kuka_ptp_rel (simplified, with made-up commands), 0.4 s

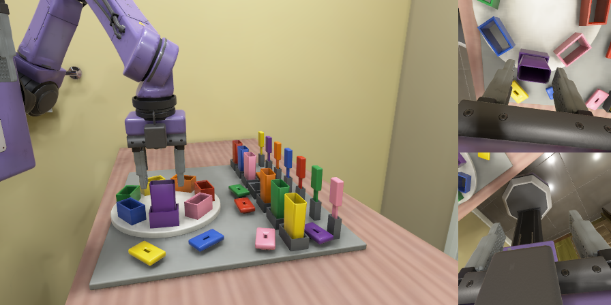R joints 152 44 70 116 100 117 -153, 335 -130 1177, 0 0 -100, 0 -100 0, 94. L joints 150 1 32 103 -7 -70 -11, 453 87 986, -3 13 -99, 96 28 0, 55. Torso joints 720. Base. Camera 646 -385 1174, -14 95 -27, 99 14 -1

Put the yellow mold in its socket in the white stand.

R: PTP_REL {A1 -0.14, A2 -0.07, A3 -0.14, A4 -0.21, A5 -0.09, A6 -0.02, A7 -0.19}
L: PTP_REL {A1 -5.91, A2 0.04, A3 4.22, A4 -14.84, A5 -4.70, A6 -13.51, A7 -19.11}
